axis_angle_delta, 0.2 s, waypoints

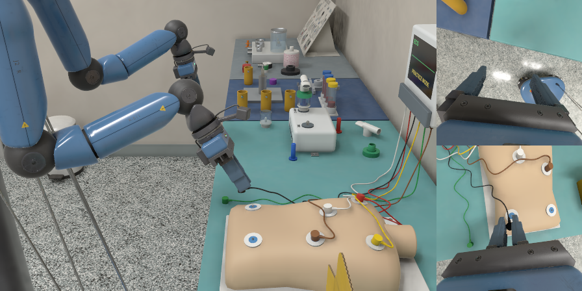R 477 -238 131, 45 -32 -83, -31 -93 19, 15. L 504 376 124, 24 -1 -97, -27 -96 -6, 94. Base. Camera 227 -1056 633, 21 88 -43, 97 -25 -3

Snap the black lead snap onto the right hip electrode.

right position: -0.1 -0.6 -0.6; rotation: 0.86 -0.22 0.46 0.6; gripper: 0.0
left position: 0.0 0.0 0.0
base: 0.0 0.0 0.0
